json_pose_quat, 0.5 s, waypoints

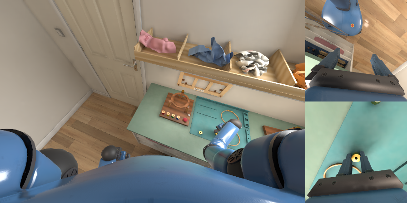R 350 -560 846, 0 0 -100, 92 40 0, 27. L 161 212 946, 0 0 -100, 0 100 0, 94. Base. Camera 100 0 1735, 55 0 -84, 0 -100 0
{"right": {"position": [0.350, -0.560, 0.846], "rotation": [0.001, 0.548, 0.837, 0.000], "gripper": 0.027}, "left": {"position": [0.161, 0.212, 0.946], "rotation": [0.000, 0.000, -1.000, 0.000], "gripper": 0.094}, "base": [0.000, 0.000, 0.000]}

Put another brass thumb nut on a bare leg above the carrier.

{"right": {"position": [0.412, -0.471, 0.932], "rotation": [-0.001, 0.285, 0.958, 0.002], "gripper": 0.018}}
